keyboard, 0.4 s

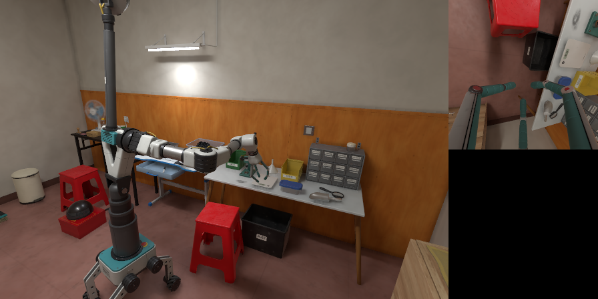R 238 633 1319, 30 92 25, 70 -39 60, 40, tips 0 -26 200, 23 13 200, -23 13 200. Base. Camera 933, 0 32 95, 100 -1 0

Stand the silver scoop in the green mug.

> d2 f2 s1 x1 B -1 -46 1.8
